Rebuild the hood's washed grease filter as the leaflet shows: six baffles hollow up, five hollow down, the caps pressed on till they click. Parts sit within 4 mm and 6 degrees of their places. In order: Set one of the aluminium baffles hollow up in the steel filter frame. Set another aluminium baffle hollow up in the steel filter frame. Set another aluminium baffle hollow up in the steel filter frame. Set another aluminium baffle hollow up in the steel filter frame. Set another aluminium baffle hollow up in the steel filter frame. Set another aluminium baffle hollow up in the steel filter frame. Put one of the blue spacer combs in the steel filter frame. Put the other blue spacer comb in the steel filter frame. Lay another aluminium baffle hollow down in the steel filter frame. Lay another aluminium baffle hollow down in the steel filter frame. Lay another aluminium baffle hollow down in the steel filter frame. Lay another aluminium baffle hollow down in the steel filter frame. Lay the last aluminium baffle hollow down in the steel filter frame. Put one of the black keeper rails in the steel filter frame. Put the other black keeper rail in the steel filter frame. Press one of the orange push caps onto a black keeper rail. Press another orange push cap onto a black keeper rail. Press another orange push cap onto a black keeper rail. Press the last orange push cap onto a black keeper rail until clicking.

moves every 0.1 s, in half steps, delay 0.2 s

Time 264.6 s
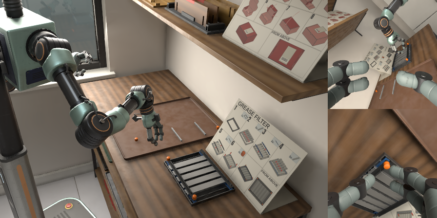C532 R497707520529596495532496595019t500481645i512517646m488518646e446649451 L409661603573502432456578455033t500526629i512476630m488476630e305679596

R440532600513504518500
R431546594505504524500
R427554587499502528500
R436548568495498526500
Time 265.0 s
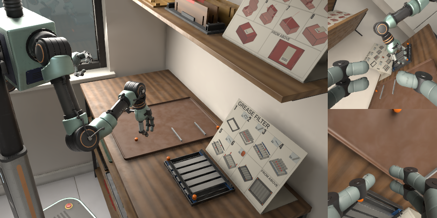C532 R486712542521598506534486593019t500481645i512517646m488518646e429673475 L409661604573502432456578455033t500526629i512476630m488476630e305679596

R452534546494498519500
R472518523496498511500
R491504504500500503500
hold
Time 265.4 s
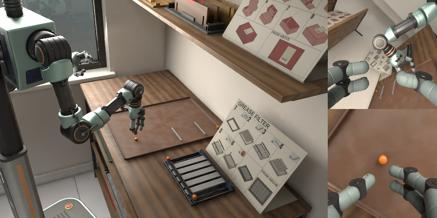C532 R473723557503600504536496593019t500481645i512517646m488518646e417681499 L409661604573501432457578455033t500526629i512476630m488476630e305678596

hold
hold
hold
R500500497
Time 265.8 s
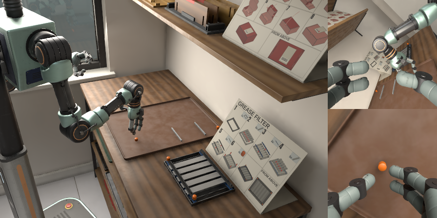C532 R472723558501600503536496593019t500481645i512517646m488518646e416681500 L409661603573501432457578455033t500526629i512476630m488476630e305678596

hold
R500500497
hold
hold
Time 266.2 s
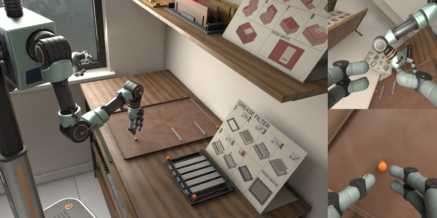C532 R472723558501600503536496593019t500481645i512517646m488518646e416681500 L409661604573501432457578455033t500526629i512476630m488476630e305678596

R499502498
R499518498
R498538497
R496546498
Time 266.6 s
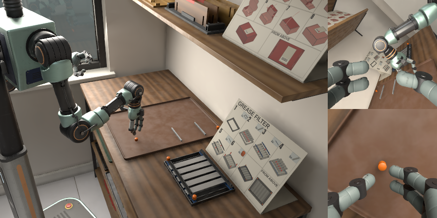C532 R472724557502600503536496593019t500481645i512517646m488518646e416681500 L409661604573501432457578455033t500526629i512476630m488476630e305678596

R497542500500498500500
R499532498
R499522498
R499510498
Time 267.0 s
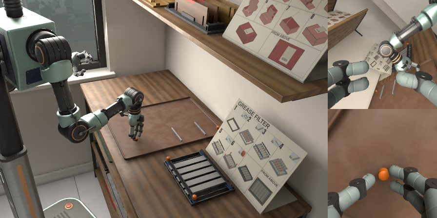C532 R472733557501600503535497594019t500481645i512517646m488518646e415681500 L409661604573501432457578455033t500526629i512476630m488476630e305678596

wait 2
Rt500504500i500497500m500497500
R497498500500502500500i500496500m500496500
Rt500504500
Rt500504500i500496500m500496500
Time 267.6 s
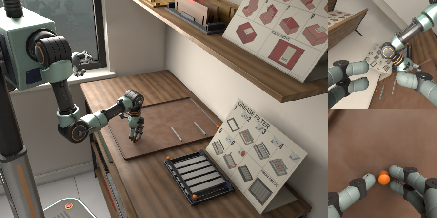C532 R472736557501600503535497594018t500482645i512517646m488517646e414681500 L409661604573501432457578455033t500526629i512476630m488476630e305678596

Rt500504500i500496500m500496500
Rt500504500i500496500m500496500
Rt500499500i500496500m500501500
Rt500503499i500499500m500498499
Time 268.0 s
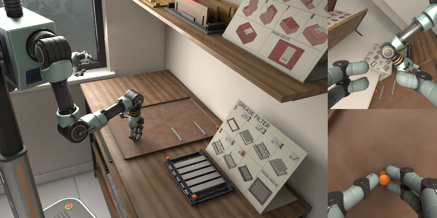C532 R472736558501600503536497593009t500487645i512512646m488513647e414681500 L409661604573501432457578455033t500526629i512476630m488476630e305678596

R499498498t500508497i500496498m500494498
R499492498t500511495i500494497m500492497
R500470497t500510496m500492497
R507448500m500492497
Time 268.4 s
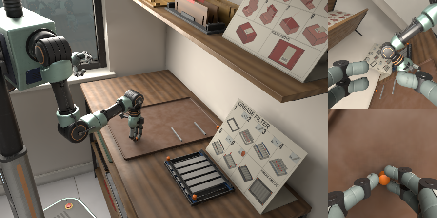C532 R472735558501600503536497593007t500488645i512511647m488513646e414681500 L409661604573501432457578455033t500526629i512476630m488476630e305678596

R538442507502498496500i500494498
R574450512502498493500
R612470513503498490500
R640486510502500489500
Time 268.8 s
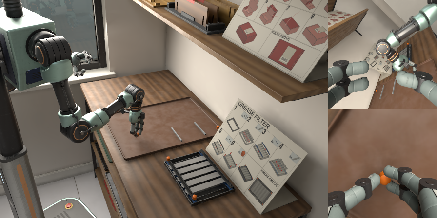C532 R475727558502600504536496593005t500489645i512510646m488512646e418681500 L409661604573501432457578455033t500526629i512476630m488476630e305678596

R646496496500504490500t500509496i500493497m500491497
R644496482501508492500t500511495m500490496
R638496467502512493500t500512495i500491496m500489496
R634496455502514496500t500513494
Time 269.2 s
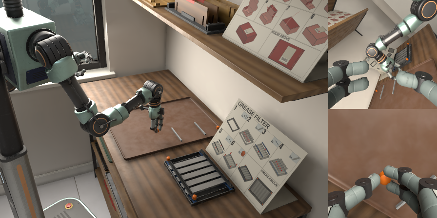C532 R502723560509600504536493593005t500489645i512510646m488512646e438675504 L409661604573501432456578455033t500526629i512476630m488476630e305678596

R629498439502520499500
R621498428504524502500
R597500425506526505500
R578502424506528505500
